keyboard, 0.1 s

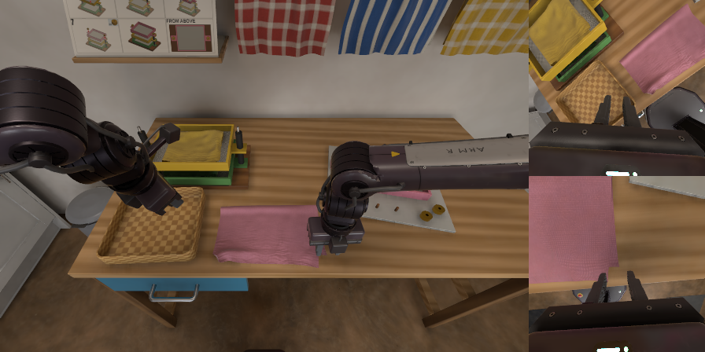R 158 549 258, 6 100 0, 100 -5 2, 36. L -194 391 300, 9 93 36, 72 19 -67, 20. Base. Head 0 47. Camera 594, 0 73 68, 100 0 0

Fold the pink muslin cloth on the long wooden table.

R> a1 f7 s3
